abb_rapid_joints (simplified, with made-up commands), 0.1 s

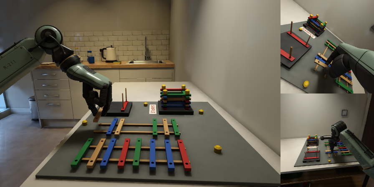R joints -33 -2 126 -22 -93 30, 478 188 75, 0 0 -100, 100 -7 0, 0, tips 19 43 149, 21 71 150, 8 52 78, -14 50 70. Torso joints 690. Base. Camera 605 -366 284, 2 96 -26, 100 -3 -2
MoveAbsJ [-33.1,-2.2,126.1,-21.6,-92.7,30.3], v10, fine, tool0;
g_MoveTo 0.0;
Set_thumb [19.2,43.0,148.6];
Set_index [21.3,70.6,150.3];
Set_middle [8.1,52.0,78.5];
Set_ring [-13.8,49.7,70.0];
Set_torso [689.8];
Set_base [0.0,0.0,0.0];

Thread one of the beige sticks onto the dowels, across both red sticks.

MoveAbsJ [-30.0,0.5,131.3,-13.7,-96.7,16.8], v400, fine, tool0;
g_MoveTo 0.3;
Set_thumb [20.3,55.1,144.8];
Set_index [23.2,58.5,146.4];
Set_middle [8.1,53.0,76.9];
Set_ring [-13.8,50.5,68.0];
Set_base [-0.2,0.0,0.0];
